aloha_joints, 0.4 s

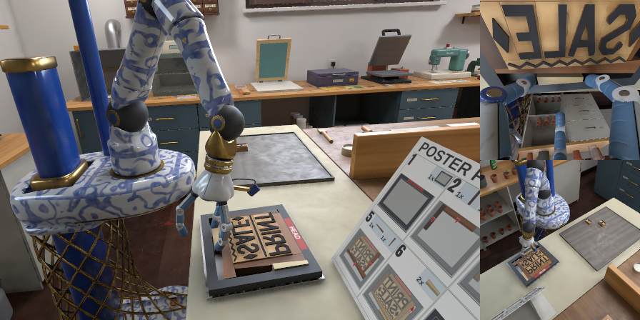R joints 34 27 -14 122 -15 38 83, 264 -306 42, -25 -12 -96, -42 -88 22, 84, tips 0 -51 147, 46 26 146, -40 24 146. Torso joints 573. Base. Camera 298 -879 452, 8 92 -39, 99 -11 -4
[0.587, 0.471, -0.247, 2.126, -0.265, 0.662, 1.442, 0.59, 0.000, -0.051, 0.147, 0.046, 0.026, 0.146, -0.040, 0.024, 0.146, 0.573, 0.000, 0.000, 0.000]

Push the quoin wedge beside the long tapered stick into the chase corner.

[0.590, 0.482, -0.266, 2.102, -0.284, 0.648, 1.444, 0.60, 0.000, -0.051, 0.147, 0.044, 0.025, 0.146, -0.043, 0.025, 0.146, 0.573, 0.000, 0.000, 0.000]
